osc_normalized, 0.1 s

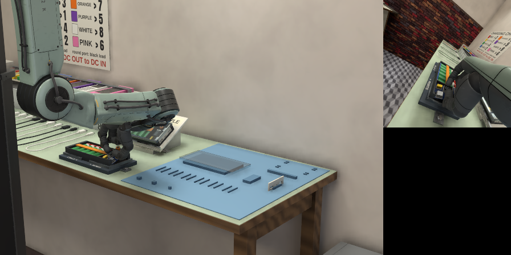R 80 355 31, -31 12 -94, -81 50 32, 0, tips 18 44 127, 24 72 133, 8 54 75, -14 52 67. Camera 739 -1201 596, -25 93 -28, 96 26 0

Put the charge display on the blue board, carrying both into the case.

[0.000, 0.000, -0.005, 0.008, -0.014, 0.000, 1.00, 0.000, 0.000, 0.000, 0.000, 0.000, 0.000, 0.000, 0.000, 0.000, 0.000, 0.000, 0.000]
